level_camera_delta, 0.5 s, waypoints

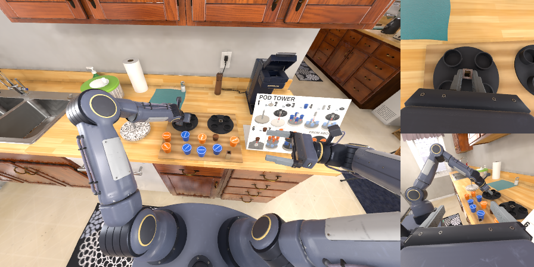R 243 386 266, -93 18 33, 35 7 93, 110. L -99 597 602, 14 79 60, 98 0 -21, 22. Base. Camera 1548, 0 77 63, 100 0 0

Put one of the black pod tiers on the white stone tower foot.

R500500499500500500500 L382344488500443500494
